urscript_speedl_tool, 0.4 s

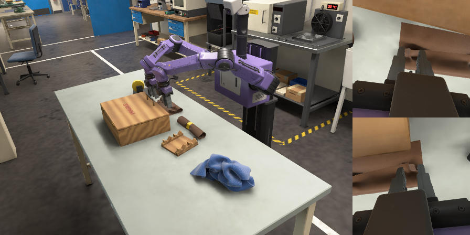R -179 706 1571, 10 99 6, -50 0 87, 23. L -99 706 1433, 10 99 6, -50 0 87, 23. Base. Camera 1644, -4 48 87, 100 8 0

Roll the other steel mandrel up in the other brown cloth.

speedl(in_tool([-0.006, 0.002, -0.033, 0.00, 0.10, 0.00]), a=5) # right
rq_move(185) # right
speedl(in_tool([-0.005, -0.003, -0.034, 0.00, 0.10, 0.00]), a=5) # left
rq_move(185) # left
set_base([0.000, 0.000, 0.000])
